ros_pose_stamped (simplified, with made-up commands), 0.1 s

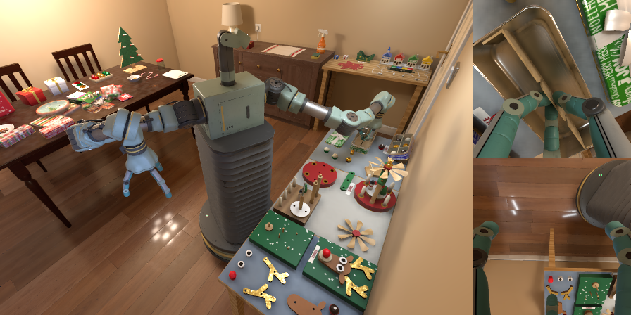R 304 -417 284, 0 0 -100, 0 100 0, 142, tips 0 -82 147, 71 41 147, -71 41 147. L 238 714 35, -8 -5 -100, -88 -47 10, 0, tips 0 9 147, 6 -5 146, -6 -5 146. Base. Camera 936 -360 849, -71 29 -64, 42 90 -6
right_pose: {position: {x: 0.3038, y: -0.4173, z: 0.2844}, orientation: {x: 0.000, y: -1.000, z: 0.000, w: 0.001}}
right_gripper: {position: 0.1421}
right_thumb: {thumb_x: 0.0000, thumb_y: -0.0818, thumb_z: 0.1467}
right_index: {index_x: 0.0707, index_y: 0.0408, index_z: 0.1467}
right_middle: {middle_x: -0.0707, middle_y: 0.0408, middle_z: 0.1467}
left_pose: {position: {x: 0.2382, y: 0.7141, z: 0.0348}, orientation: {x: 0.858, y: -0.511, z: -0.023, w: 0.043}}
left_gripper: {position: 0.0001}
left_thumb: {thumb_x: 0.0000, thumb_y: 0.0088, thumb_z: 0.1469}
left_index: {index_x: 0.0060, index_y: -0.0047, index_z: 0.1463}
left_middle: {middle_x: -0.0062, middle_y: -0.0047, middle_z: 0.1461}
base: {forward: 0.0000, left: 0.0000, turn_left: 0.000}

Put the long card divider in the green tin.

right_pose: {position: {x: 0.3037, y: -0.4173, z: 0.2844}, orientation: {x: 0.000, y: -1.000, z: 0.000, w: 0.002}}
left_pose: {position: {x: 0.2381, y: 0.7144, z: 0.0277}, orientation: {x: 0.858, y: -0.511, z: -0.023, w: 0.042}}
left_gripper: {position: 0.0000}
left_thumb: {thumb_x: 0.0000, thumb_y: 0.0000, thumb_z: 0.1424}
left_index: {index_x: -0.0030, index_y: 0.0022, index_z: 0.1401}
left_middle: {middle_x: 0.0024, middle_y: 0.0012, middle_z: 0.1403}
base: {forward: -0.0001, left: 0.0001, turn_left: 0.000}
